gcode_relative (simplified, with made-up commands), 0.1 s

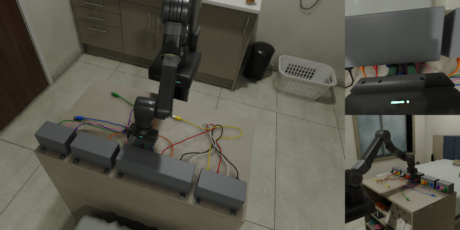R 714 58 894, 17 0 -98, 1 -100 0, 22. Base. Camera 1232 287 1739, -66 -15 -74, -30 95 7

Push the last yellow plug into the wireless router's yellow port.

G91 G1 X-7.3 Y0.8 Z11.1 A0.0 B0.1 C-1.0 S21.5
